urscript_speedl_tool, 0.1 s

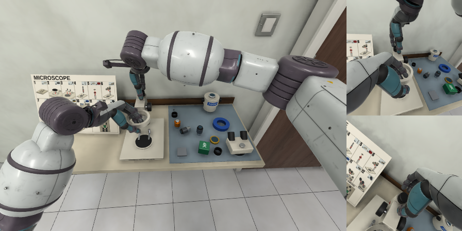R -151 384 581, 0 100 0, -15 0 99, 58, tips 21 19 153, 34 97 154, 9 97 155. L -145 430 406, 57 82 4, 7 0 -100, 24, tips 21 -36 153, 33 -80 155, 9 -81 155. Base. Head -3 43. Camera 1351, 0 68 73, 100 0 0

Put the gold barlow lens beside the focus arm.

speedl(in_tool([-0.101, -0.048, -0.098, 0.00, 0.00, -0.09]), a=5) # right
rq_move(131) # right
set_thumb([0.000, 0.000, 0.000]) # right
set_index([0.000, 0.000, 0.000]) # right
set_middle([0.000, 0.000, 0.000]) # right
speedl(in_tool([0.041, 0.003, -0.059, 0.00, 0.00, 0.00]), a=5) # left
rq_move(202) # left
set_thumb([0.000, 0.000, 0.000]) # left
set_index([0.000, 0.000, 0.000]) # left
set_middle([0.000, 0.000, 0.000]) # left
set_base([0.000, 0.000, 0.00])
set_head([0.00, 0.00])
